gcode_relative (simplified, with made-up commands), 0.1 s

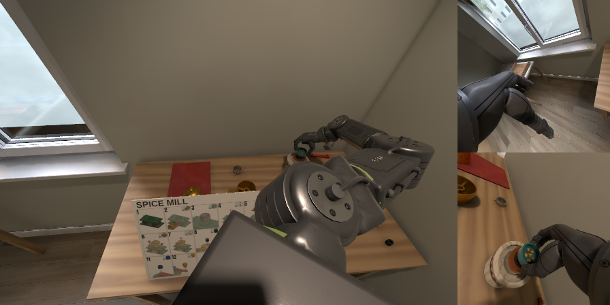R 107 -732 1009, 0 0 -100, 98 -18 0, 37, tips 13 15 104, 20 65 105, 5 65 105, -9 35 47, -18 35 43. L 462 225 1388, 0 0 -100, -100 0 0, 81, tips 13 10 103, 18 -89 104, 3 -90 105, -11 -90 102, -24 -88 86. Base. Head -59 46. Camera 93 -71 1584, 36 -60 -71, -85 -52 0

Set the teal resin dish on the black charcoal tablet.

T1 G91 G1 X0.0 Y-0.2 Z-1.9 A0.0 B0.0 C0.0 S22.4
